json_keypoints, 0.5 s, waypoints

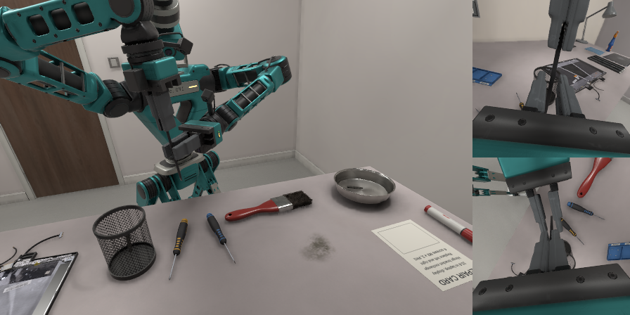R 410 -260 243, -3 12 -99, 98 18 -1, 5. L 408 -254 179, 21 -97 -9, -98 -21 0, 20. Camera 846 -504 369, -64 65 -41, 73 68 -7
{"right": {"points": [413.2, -275.0, 361.8, 397.7, -262.2, 242.9, 421.9, -257.9, 242.7]}, "left": {"points": [382.5, -137.4, 188.7, 388.6, -258.5, 178.5, 427.5, -250.0, 178.6]}}

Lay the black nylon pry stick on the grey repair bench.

{"right": {"points": [411.9, -273.8, 361.8, 398.4, -260.4, 242.9, 418.4, -256.8, 242.8]}, "left": {"points": [381.8, -137.5, 188.8, 391.2, -258.0, 178.5, 425.2, -250.3, 178.5]}}
